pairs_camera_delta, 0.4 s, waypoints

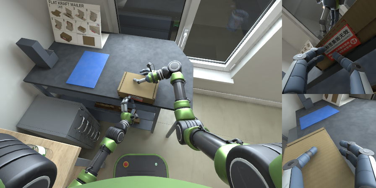R -12 -114 863, -72 -10 69, 58 -63 52, 57, tips 0 -40 146, 12 35 146, -12 33 146. L -68 38 833, 10 -90 42, 62 39 68, 19, tips 0 17 145, 12 -18 147, -12 -19 147. Base. Head 0 60. Camera 1600, 0 -50 -87

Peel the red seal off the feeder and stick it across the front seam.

R: position x=-1 y=+4 z=+3 rotation rx=+0.0 ry=+0.7 rz=-0.3 grip=-21 thumb thumb_x=+0 thumb_y=+11 thumb_z=-2 index index_x=+0 index_y=-8 index_z=+0 middle middle_x=+0 middle_y=-7 middle_z=+0 | L: position x=-2 y=-12 z=+7 rotation rx=+2.0 ry=-0.4 rz=-1.6 grip=+3 thumb thumb_x=+0 thumb_y=+3 thumb_z=+1 index index_x=+0 index_y=+0 index_z=+0 middle middle_x=+0 middle_y=+0 middle_z=+0 | base forward=+0 left=+0 turn_left=+0.0 | head pan=-0.1 tilt=+0.0
